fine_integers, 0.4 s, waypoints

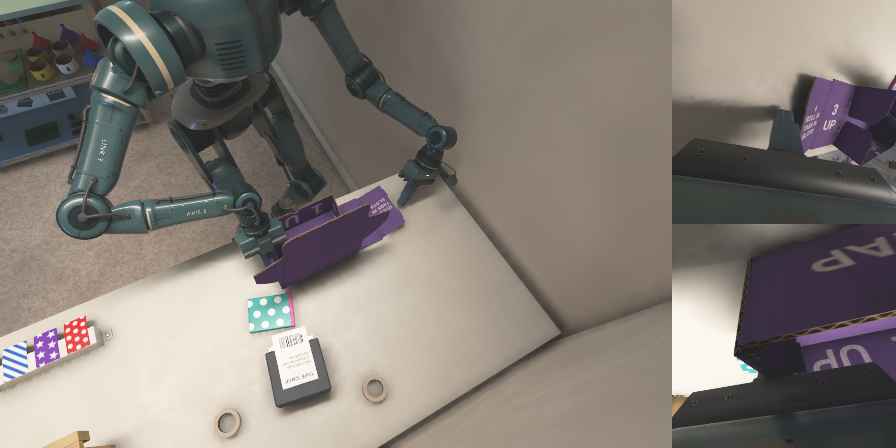R 407 -258 25, 47 -16 -87, 32 95 0, 9. L 530 134 25, 0 -53 -85, -29 -81 51, 0. Base. Camera 736 -440 915, -29 38 -88, 74 67 4
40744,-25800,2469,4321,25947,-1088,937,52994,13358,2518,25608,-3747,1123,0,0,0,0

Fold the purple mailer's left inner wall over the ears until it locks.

40657,-25772,1668,4325,25706,-1165,711,51841,10099,3063,25611,-3743,1109,0,-6,-11,-4
